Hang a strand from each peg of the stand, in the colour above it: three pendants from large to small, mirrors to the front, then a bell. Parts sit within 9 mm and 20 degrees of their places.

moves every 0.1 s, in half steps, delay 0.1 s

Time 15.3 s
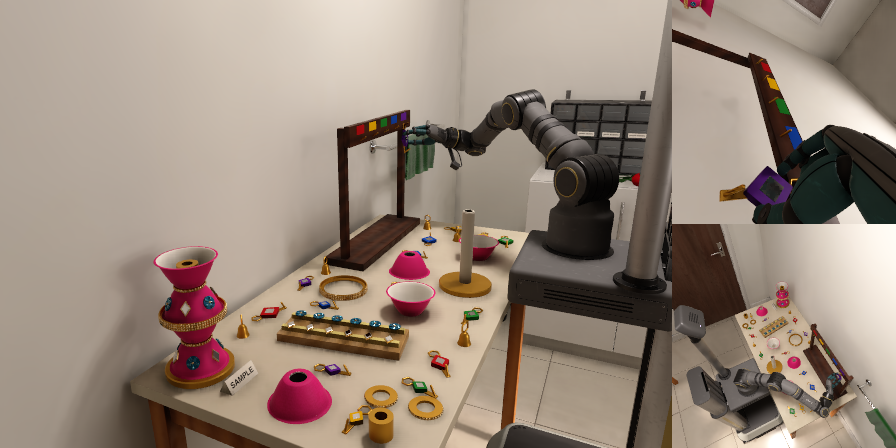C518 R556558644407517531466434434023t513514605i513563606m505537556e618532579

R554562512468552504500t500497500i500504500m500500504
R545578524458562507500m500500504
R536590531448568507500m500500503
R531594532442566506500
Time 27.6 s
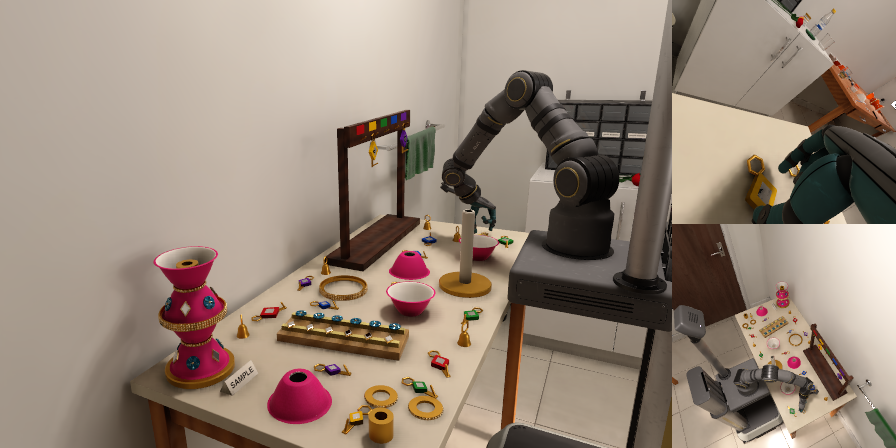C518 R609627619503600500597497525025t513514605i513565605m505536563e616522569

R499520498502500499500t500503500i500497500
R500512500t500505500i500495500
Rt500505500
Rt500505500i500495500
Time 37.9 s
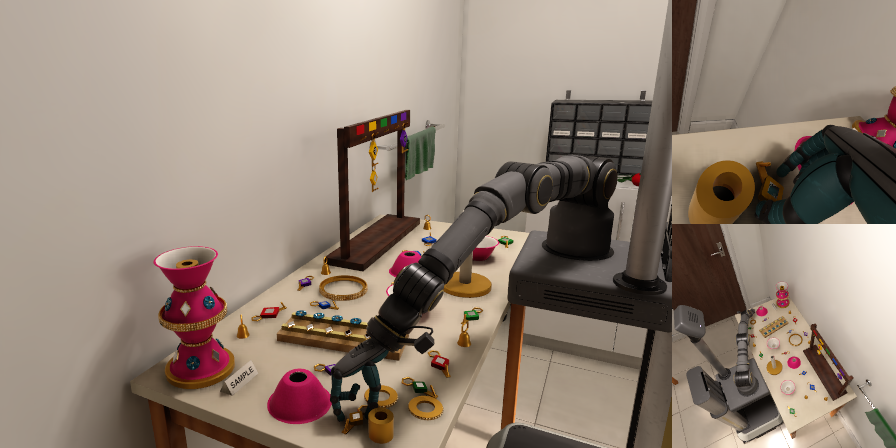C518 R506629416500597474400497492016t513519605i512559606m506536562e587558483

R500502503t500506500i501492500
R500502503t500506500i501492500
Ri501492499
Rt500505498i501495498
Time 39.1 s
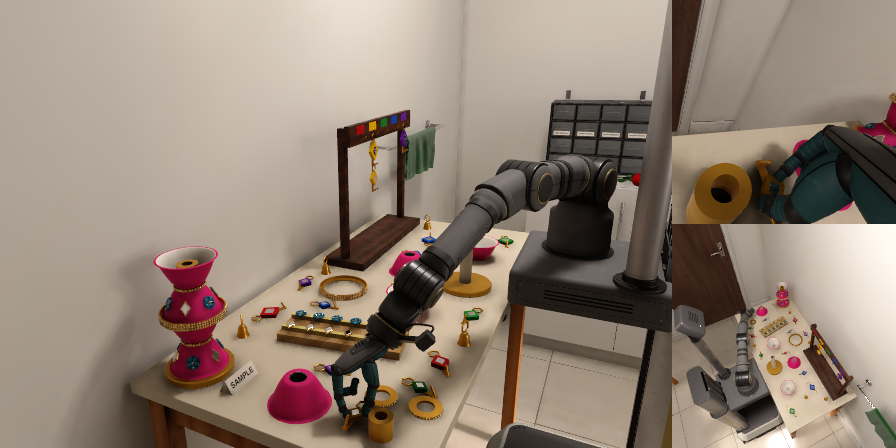C518 R506625417499598478401496488008t513523604i514551606m506537557e587555483

R496418575516486508500t500506499i500494498m500500498
R499414606517486510500t501506498m500501499
R500420630519486508500t501507498i501493498
R504430642520486507500t501509498i501492498
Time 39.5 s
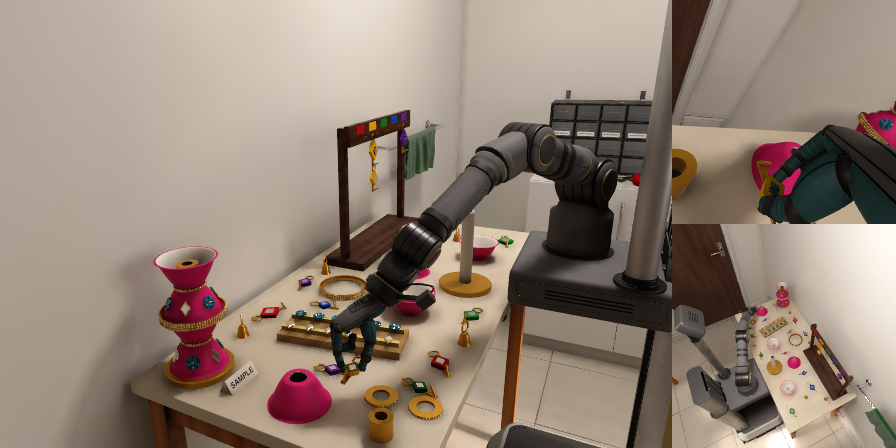C518 R505611433494599488403492479009t513523605i513551606m506537555e590535491

R506444648520484507500t501510498i501491498
R510452650523484508500t501511498i501490497m500500499
R513462650524482509500t501511497i502488496m500500498
R515468654527482510500t501512497i502487496
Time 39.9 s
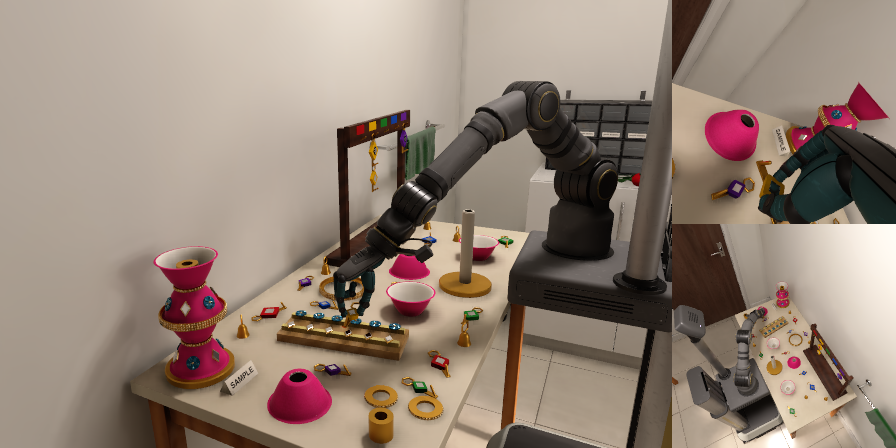C518 R506602460489599500406490469008t513524605i513551606m506537554e595520504

R516476655527482510500
R519480656529482508500
R522486653532480509500
R525490654533478510500
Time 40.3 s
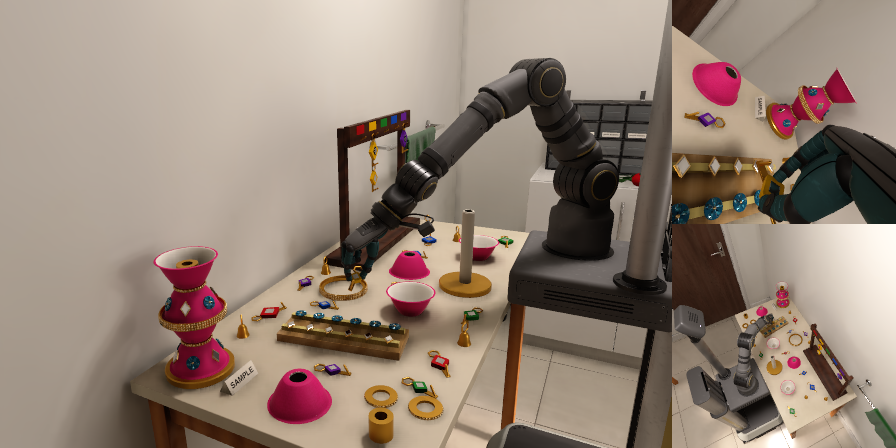C518 R509599484483598513410490458008t513523605i513551606m506537553e600513513

R528494654534478509500
R529496653536478508500t502511497i502489496
R531498652539476508500t501507498i501493497
R534500652540474510500t501506499i501494498m500500501
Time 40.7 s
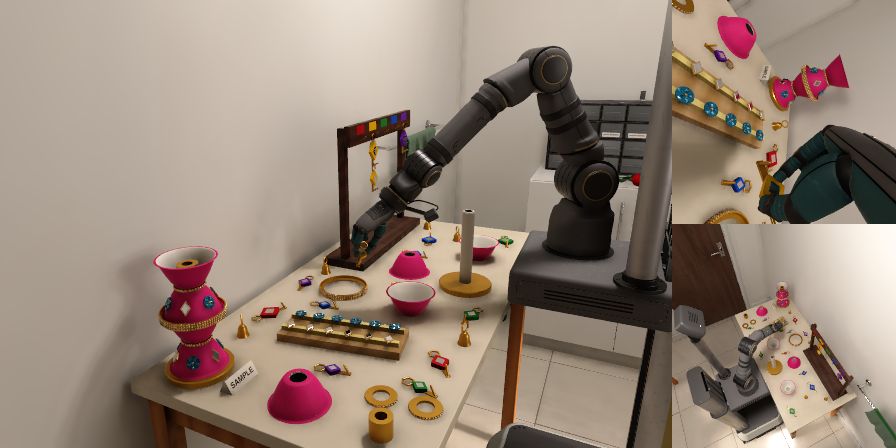C518 R514597515473590533418497443008t513523605i513551606m506537553e608507525

R537502652543472510500m500500502e530486520
R537502652544472509500
R540502650549470508500
R540500650550468507500i501493498m500500501
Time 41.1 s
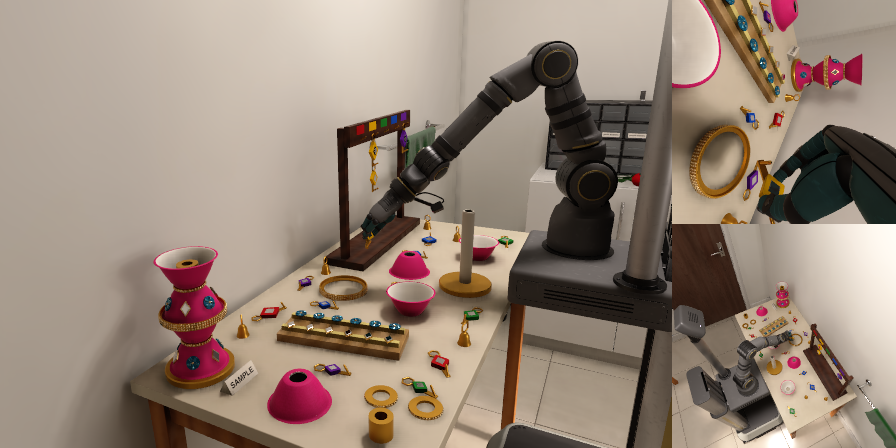C518 R519597539462579548428507431009t513523605i513552606m506537555e612505528

R540498647553466508500
R539496643554464509500
R539492636557462510500
R538488631562460509500
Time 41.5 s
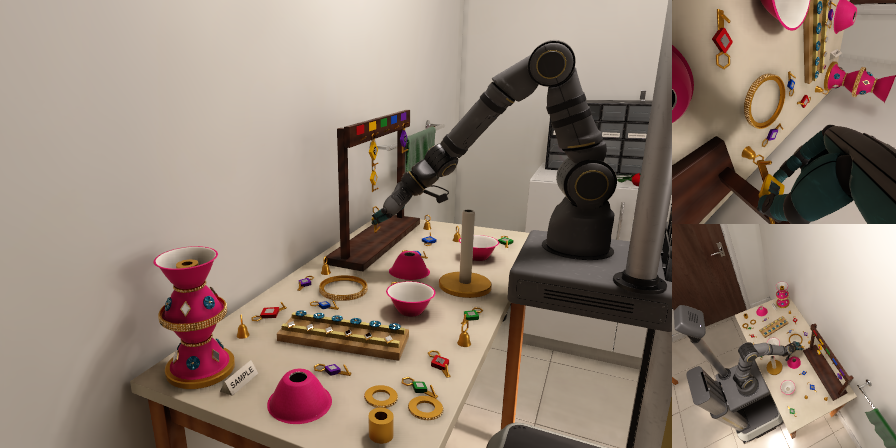C518 R526596565446559561443528423009t513523605i513552606m506537555e614505531

R535484624563458508500
R529480616560458507500
R518482597552462506500
R506486575542472506500
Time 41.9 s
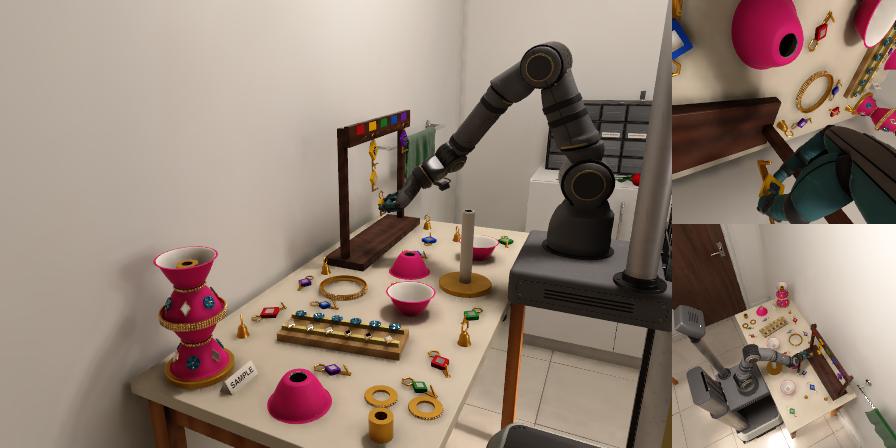C518 R531593586428532562461554426009t513523605i513552606m506537555e613506536

R500492543525482504500
hold
R499500506503498500500
R500500500
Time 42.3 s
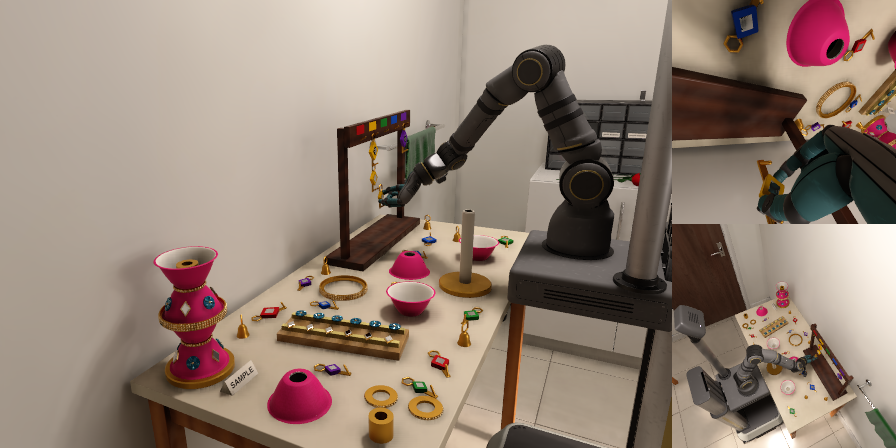C518 R531591593421522557467564431009t513523605i513552606m506537555e611507539

hold
hold
R496498498501500502500
R495498496504500502500
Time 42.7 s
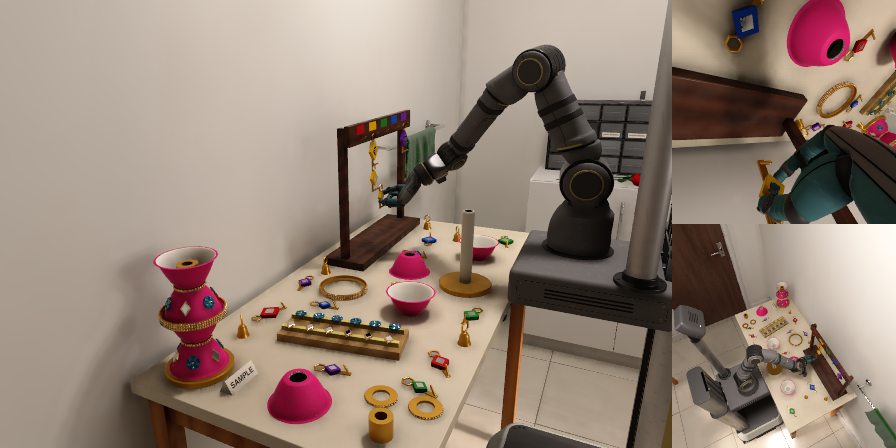C518 R532591593421522558467564431009t513523605i513552606m506537555e611507539

R493498498
R491500502
R483508508
R477516512
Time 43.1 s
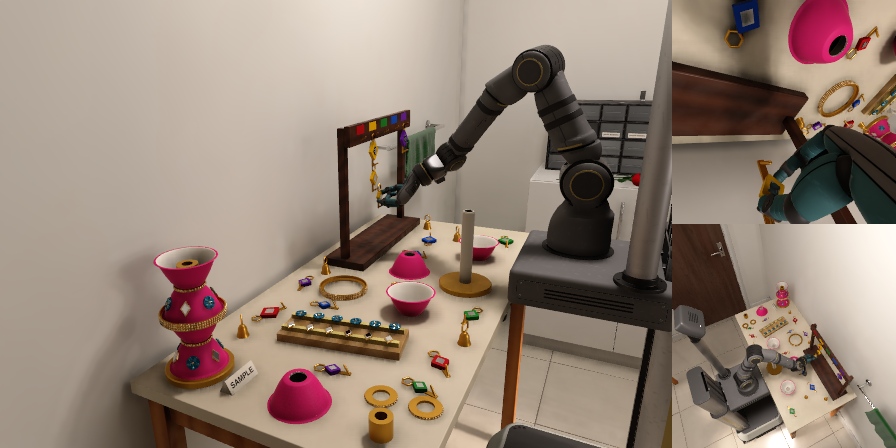C518 R530591593421520558466565432009t513523605i513552606m506537555e610508539

R478518514
R486514511
R494508505
hold
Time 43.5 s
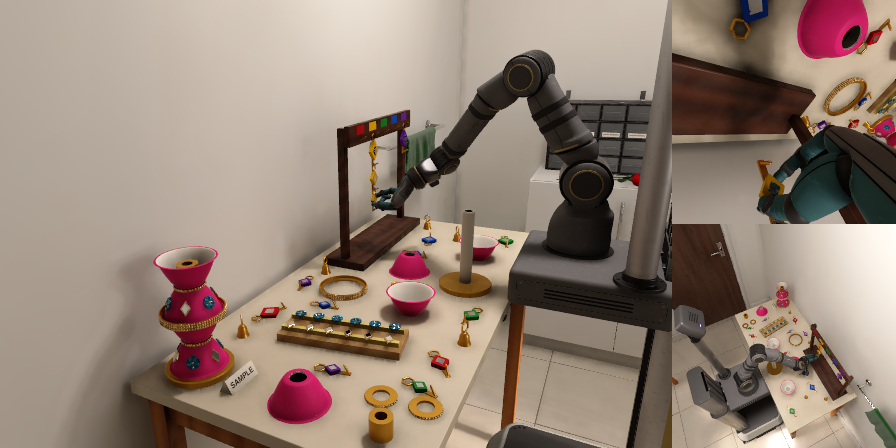C518 R527594595421520558466565432009t513523605i513552606m506537555e606510541

hold
hold
Rt500505499i501495499
R501502502t500502500i500498500
Rt500499500i500501500
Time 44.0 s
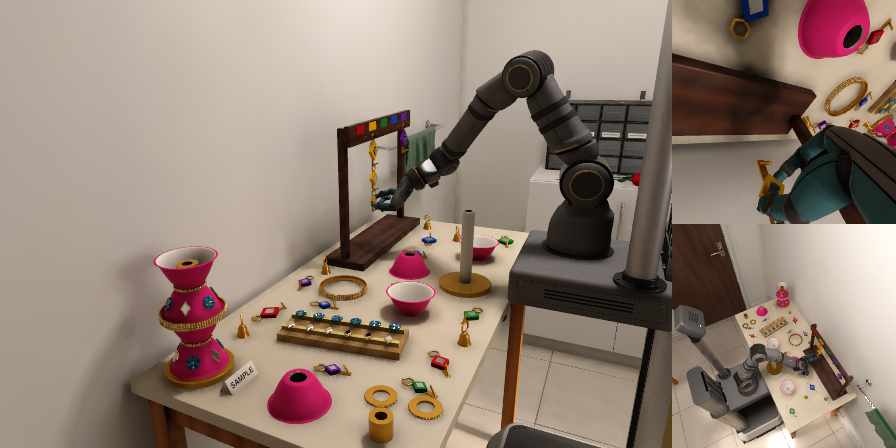C518 R527594595421520558466565432009t513523605i513552606m506537555e606510541

Rt500498500i500501500
R512498493497504500500t500498500i500502500
R526500488494512499500t500498500i500502500
R545512484487526500500t500495500i500507500m500500501
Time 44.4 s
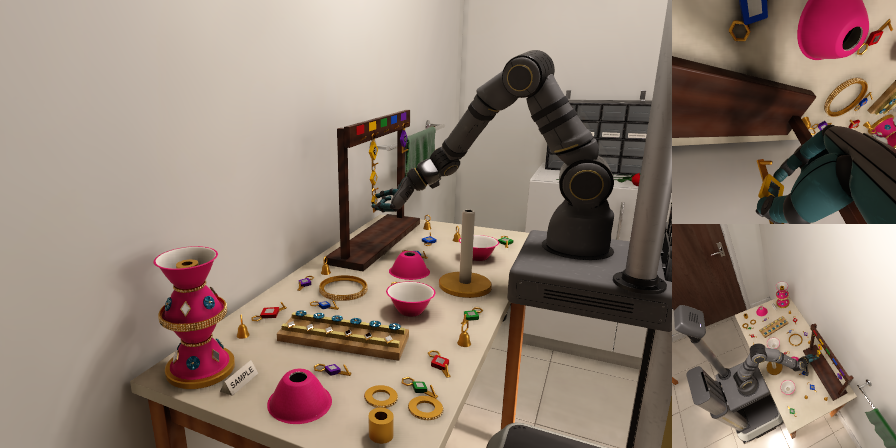C518 R528594594422521559466565432012t513521605i513554606m506537556e606510541

R558528487478538501500t500500499i500502499m500499503
R567542502470554507500t500496499i500506499m500499503
R568548521464564515500t500498499m499500505
R566542541459570526500m499500504
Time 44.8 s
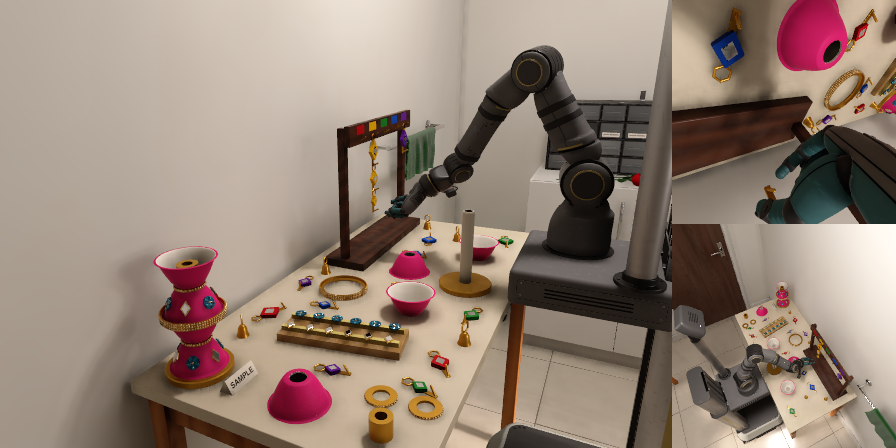C518 R540601594441529576443552436018t513517604i513560605m506536559e609508539

R562534549456570535500
R557522552457568542500
R552516553456566545500m500500501
R546512555456562548500
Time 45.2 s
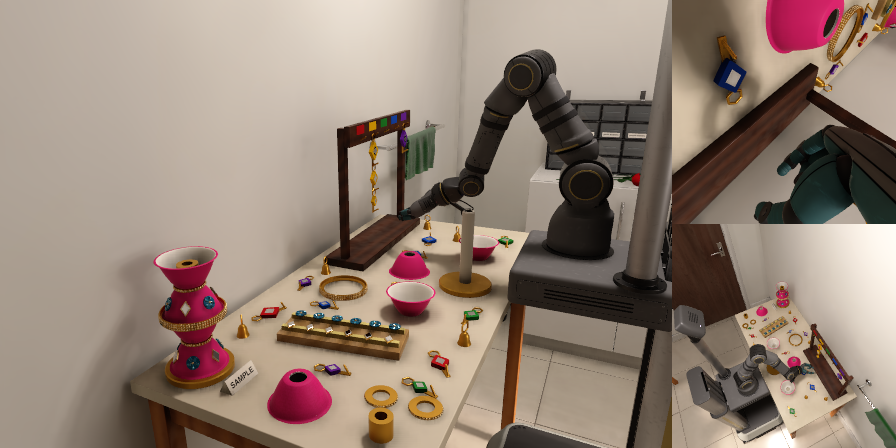C518 R550606602465539585415524453020t513517604i513562605m505536562e607510542

R542512553453560550500
R537510552454558552500
R533508550455558554500
R529506548455558554500
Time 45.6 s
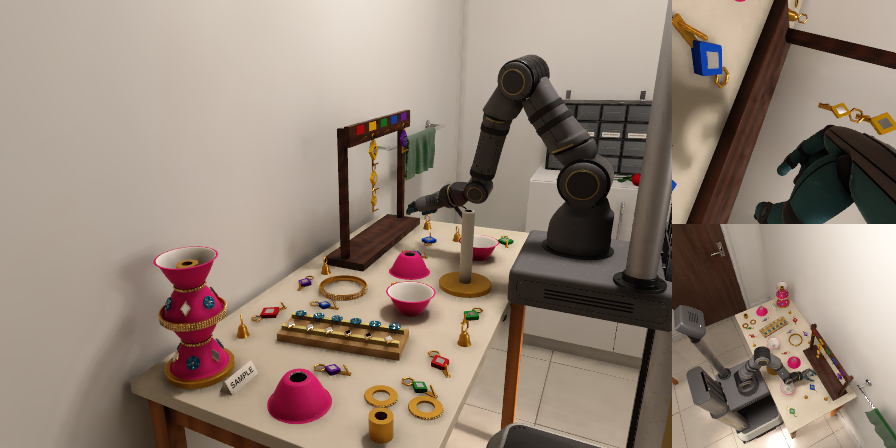C518 R559609612482557580402481492020t513517604i513562605m505536562e605513549

R528506547456558555500
R526506545456556555500
R522506543458558557500
R518504541459558556500
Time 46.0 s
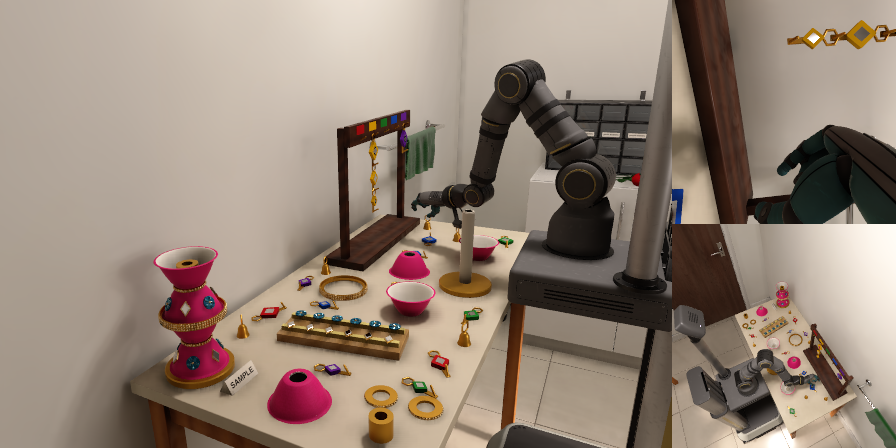C518 R564610620486572568418453533020t513517604i513562605m505536562e606515553

R516506538460560557500
R516506535464560555500
R515506534465562556500
R514506532468564554500
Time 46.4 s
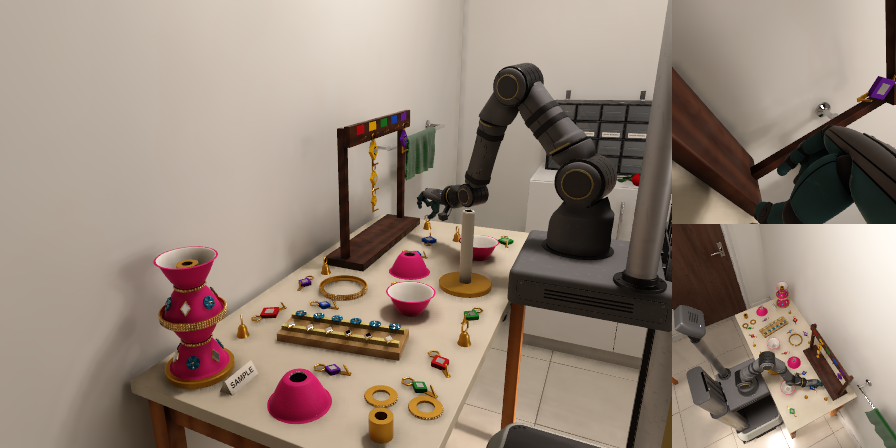C518 R566611625483581557450443566020t513517604i513562605m505536562e606517555

R513506530471566554500
R510508527472568553500
R511508524477570552500
R510508523480572553500
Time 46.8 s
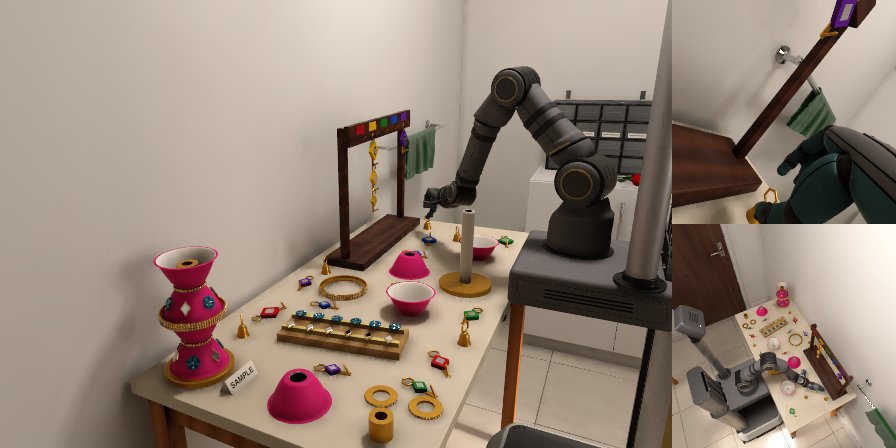C518 R568613631476584549508451587020t513517604i513562605m505536562e604519557

R507508520483574550500
R506508518486576548500
R505508516489578546500
R504508515492578543500
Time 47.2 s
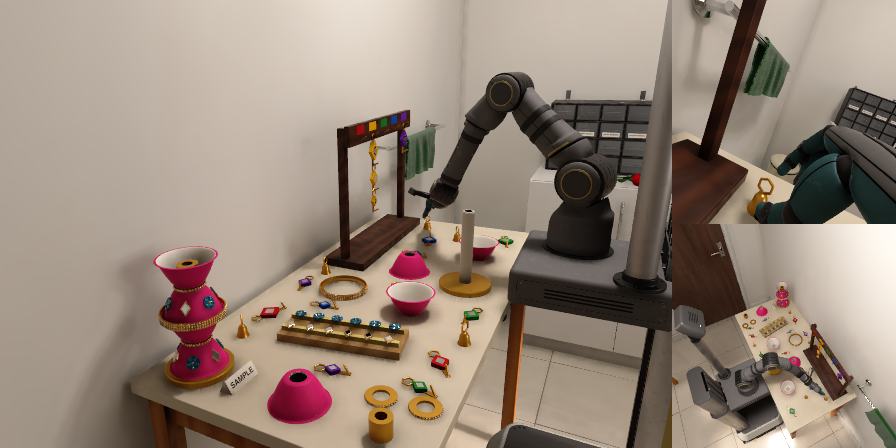C518 R569614634474580554558469575020t513517604i513562605m505536562e601522559

R504508515496580541500
R501508512499582536500
R501510512501584532500
R499510508503582528500
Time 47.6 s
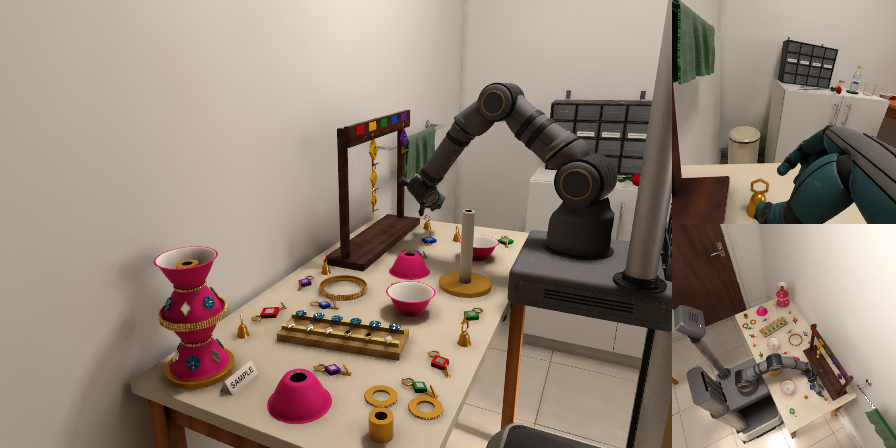C518 R570615637485576564592488537020t513517604i513562605m505536562e597529563

R499512508505576524500
R498510507508562517500
R499508506508548511500
R500502503505530506500
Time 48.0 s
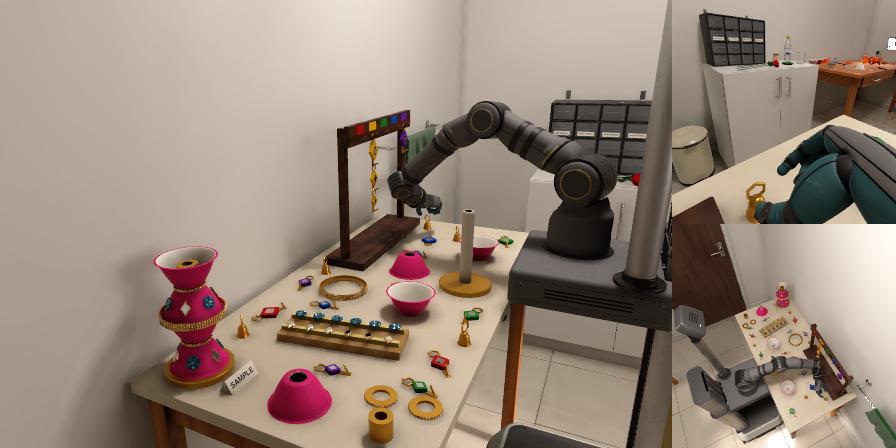C518 R570617638501573569600498500020t513517604i513562605m505536562e594538567

hold
R500500500
hold
hold
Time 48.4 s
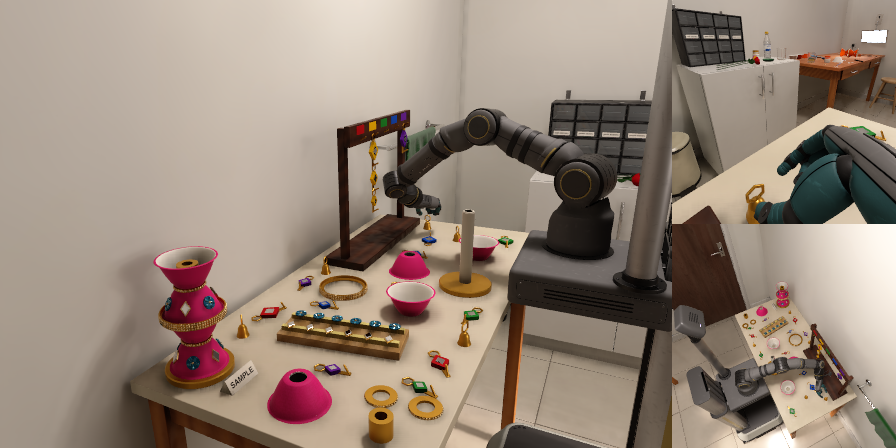C518 R570617638506572569600500490020t513517604i513562605m505536562e592542568

R502528513500498500500
R504554525500496500500
R506562531
R504548525t500502500i500498500
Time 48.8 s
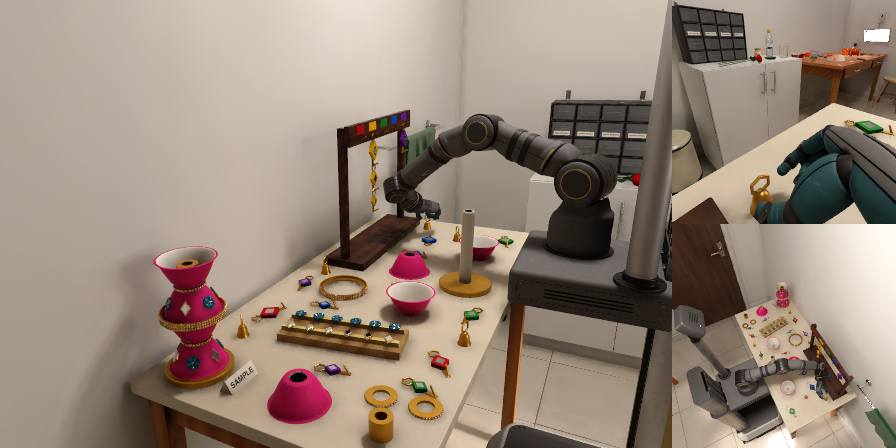C518 R571624642506572569600500492020t513517604i513562605m505536562e592548570

R504528515t500504500i500496500
hold
R500504503t500504500i500496500
Ri500496500
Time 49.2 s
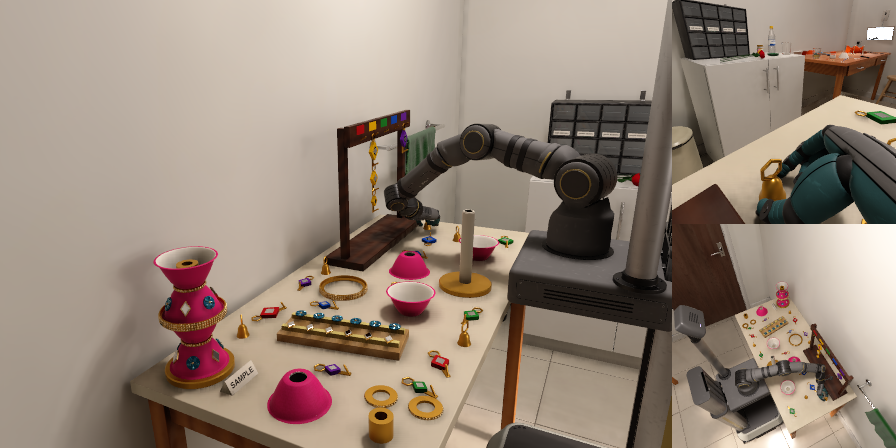C518 R571628644505572569600500492015t513520604i513558605m505536562e591551571

Rt500503500i500496500
Rt500503500i500496500
Rt500503500i500496500
Rt500503500i500496500
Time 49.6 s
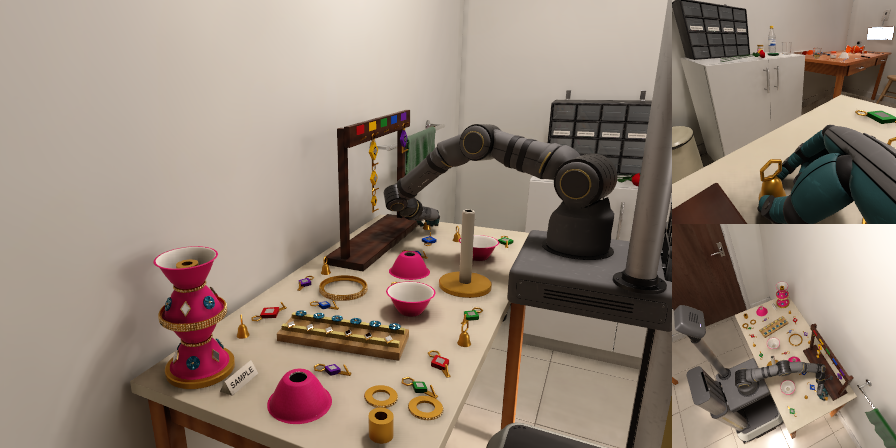C518 R571628644505572569600500492010t513523604i513554605m505536562e591552571

Rt500499500i500499500
R500496500500498500500t500503499i501496498m500500499
R502486499500494500500t500508498i501492497m500500497
R500470497500486503500t500511497i501491497
R494452482502474509500m500500497
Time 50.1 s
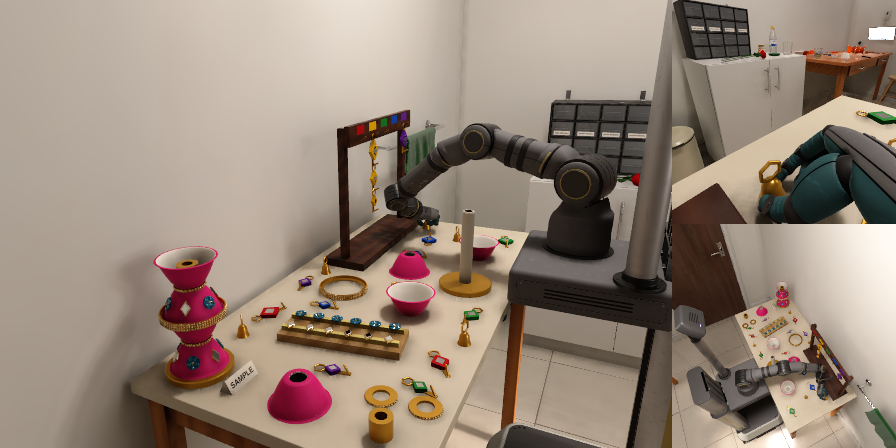C518 R571627644504572569600500494008t513524604i513552605m505537561e592548570

R487440462502460513500t501510498m500500497
R474440442503444518500i501491498
R463448428503432518500m500500497
R452460423505426516500
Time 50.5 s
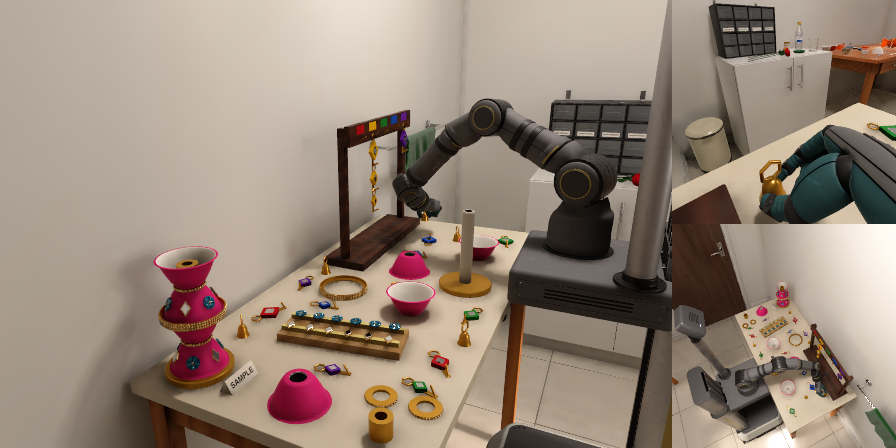C518 R567617637480570569597508521007t513525604i513552605m505537557e598528563

R445468424507424512500
R438476427509424508500m500500498
R431478432508424504500
R426478435507424500500
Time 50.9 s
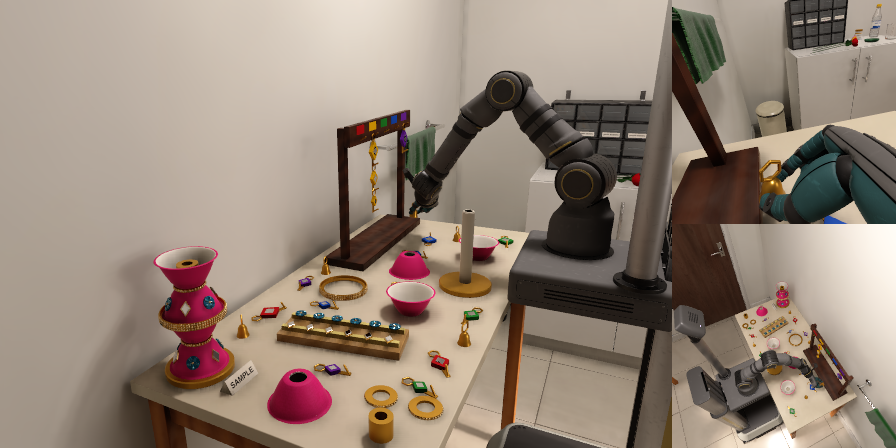C518 R556611623446564554577512563007t513525604i513552605m505537555e602518553

R426478438508422497500m500501498
R426476435510422493500
R430474433509422488500
R438472427508424487500
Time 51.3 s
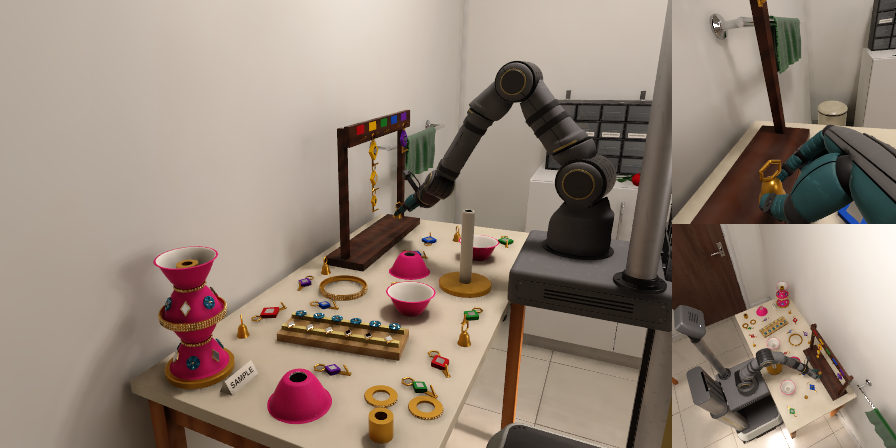C518 R544608612429564531546508589008t513525604i513552605m505538553e605514551

R450472423506428485500
R463480430506438485500
R472488443505450486500
R483496468503470490500
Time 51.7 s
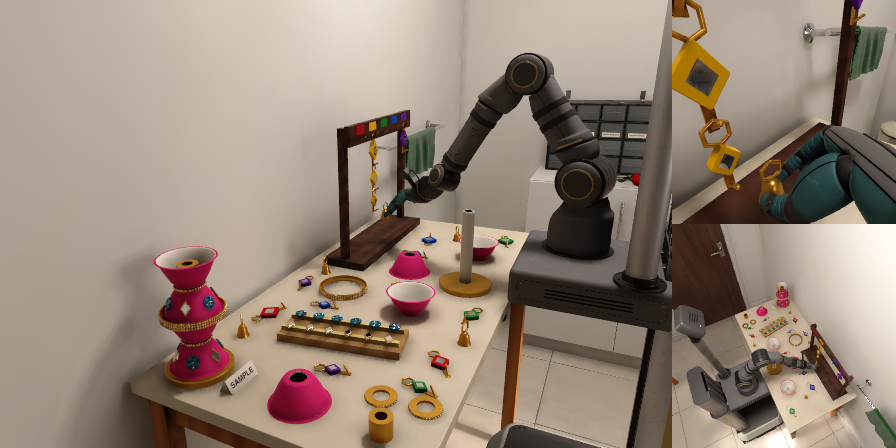C518 R534603597429570500500501600008t513525604i513552605m505538553e610510548

hold
hold
hold
hold
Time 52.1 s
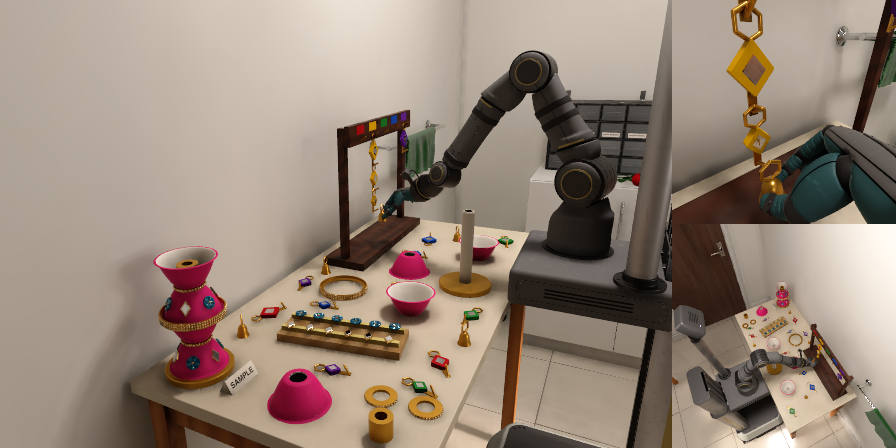C518 R532603594431572494491500600008t513525604i513552605m505538553e611510548

hold
R492504506498496504500
R483510510496494505500
R475516516496494505500
R473520518
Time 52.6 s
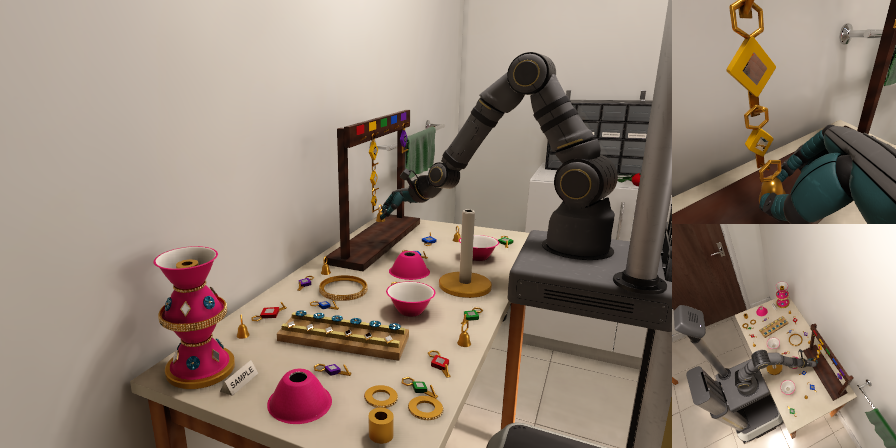C518 R530605595430571491488501599008t513525604i513552605m505538553e610512551

R478518514
R486514508
R492508503
hold
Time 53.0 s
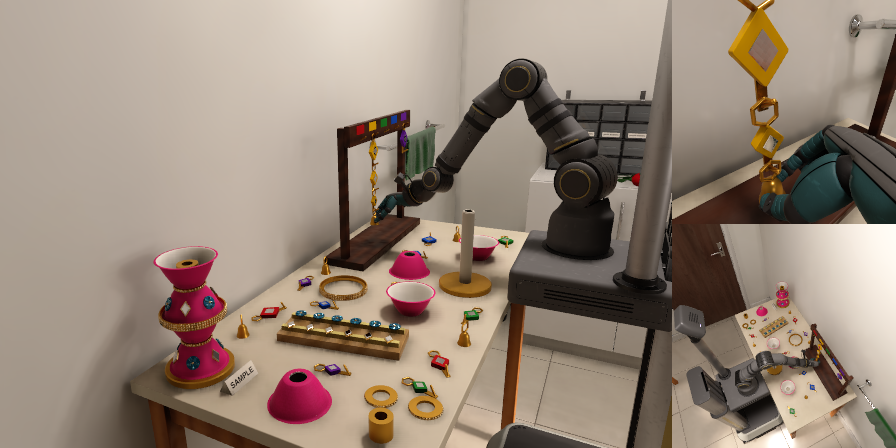C518 R527607597430570490488502599008t513525604i513552605m505538553e608514553

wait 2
R501500502t501507498i501493498
R501502502t500502499i500498499
Rt500499500i500501500
R503500500t500499500i500501500
R512490499505500496500t500498500i500502500
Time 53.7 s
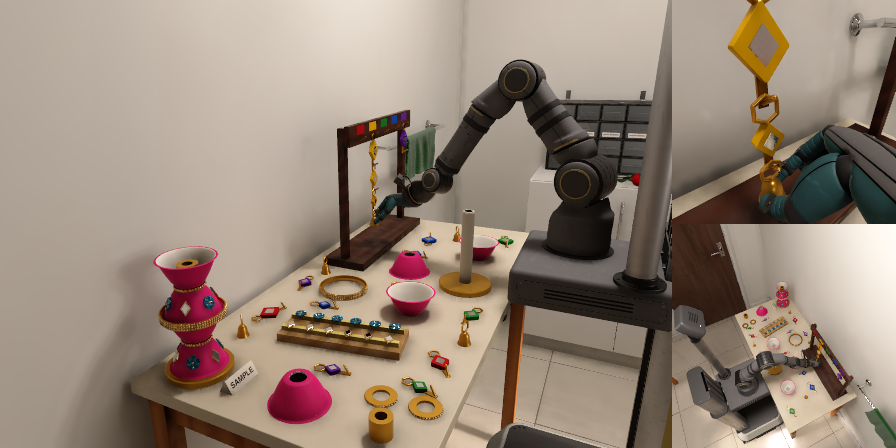C518 R526608597430570490488502599009t513524604i513553605m505538553e607515554

R525480496511498492500t500498500i500502500
R538470494522494483500t500494500i500507500m500500501
R548470487531488474500t500498500i500503500m500500502
R547478472540472463500t500493500i500508500m500498506
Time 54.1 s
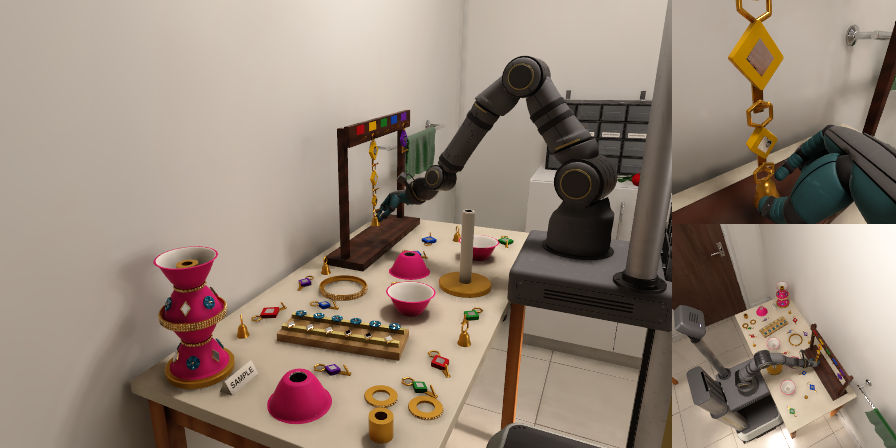C518 R531604596434575495486494599015t513520604i513558605m505538553e610510548

R538488451545458454500i500506500m500498506
R517502430544444452500m500499506
R491510414541434454500m500501504
R465516404537428460500i500501500m500501503
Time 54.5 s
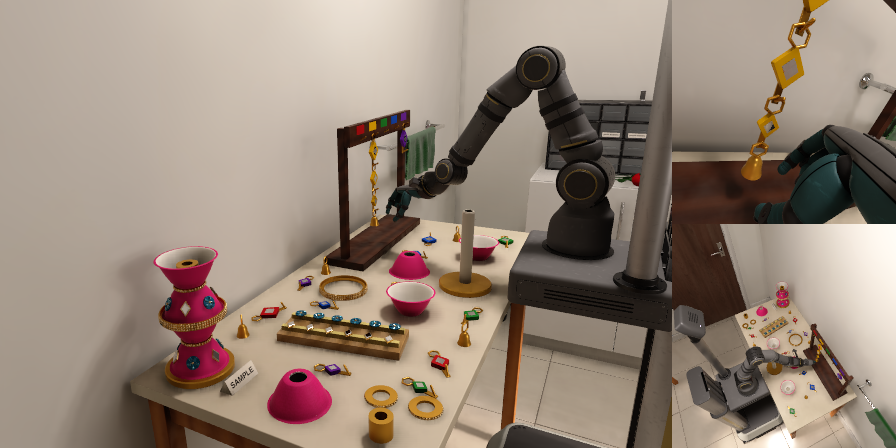C518 R538603587457590503457476587023t513515604i513564605m505536560e613507539

R446518398536424461500
R424518392534422465500
R407518390530420467500
R391520394528420471500
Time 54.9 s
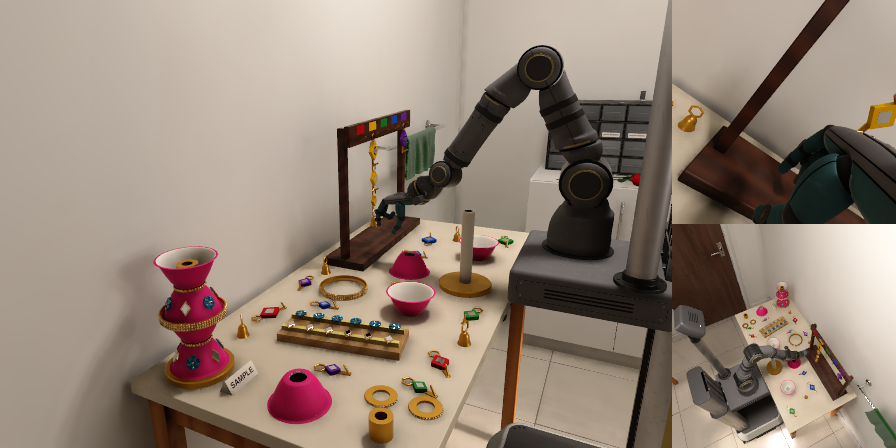C518 R530606571475596508422475557024t513514604i513565605m505537562e610507537

R380522400527420472500
R370524413525424476500
R364526425523428480500
R357532442519436486500
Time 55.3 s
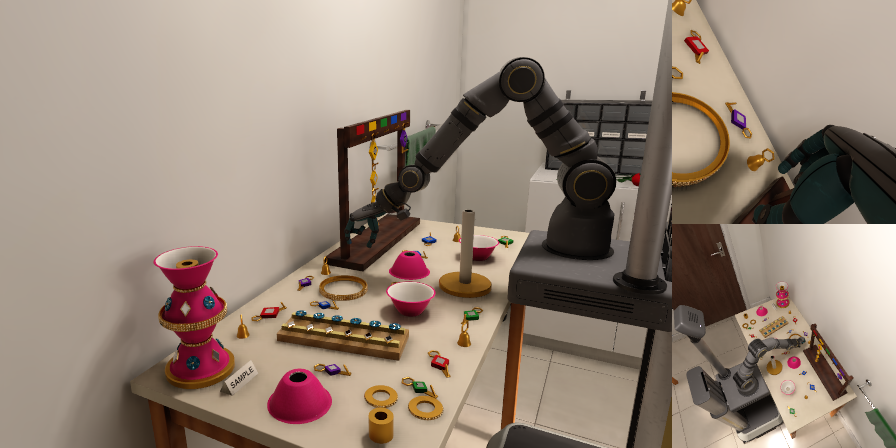C518 R510610554487598515402485510024t513514604i513565605m505537562e598514535

R359536458516442488500
R379542475511454492500
R410542493508466494500
R448530501504480499500
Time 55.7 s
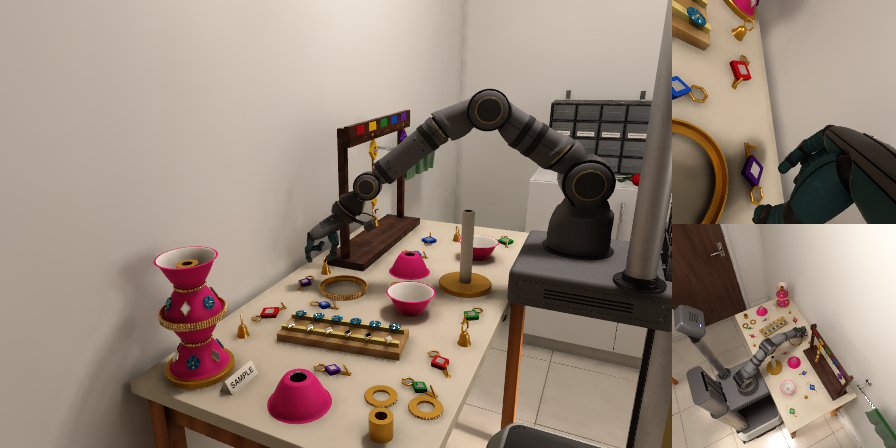C518 R484617544489597522405496470024t513514604i513565605m505537562e580536540

hold
hold
R500498503
hold
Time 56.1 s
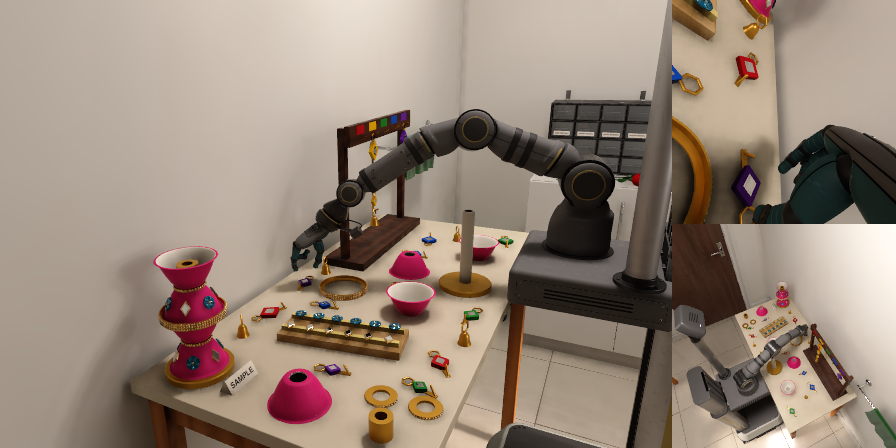C518 R479620544488596523407497464024t513514604i513565605m505537562e578540541

hold
R497514500500502500500
R495530496
R494542495
R494540495499502498500
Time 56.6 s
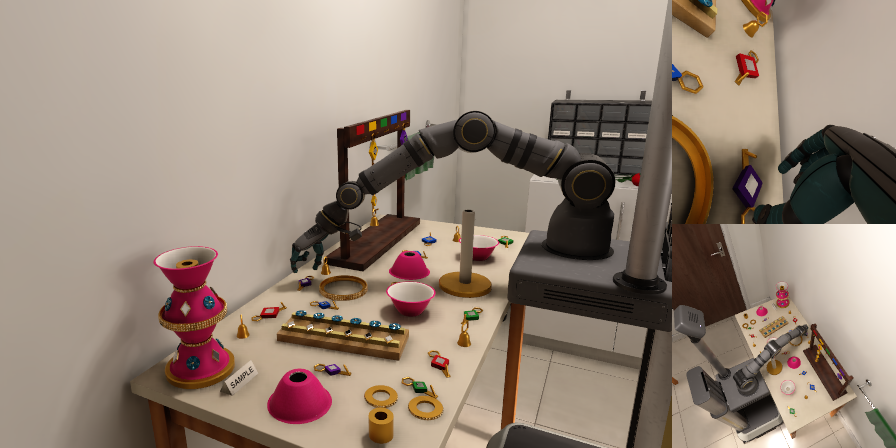C518 R479624544488597523407497464024t513514604i513565605m505537562e577543541

R498532497
R499520498t500503500i500497500
R501512502t500505500i500495500
Ri500495500
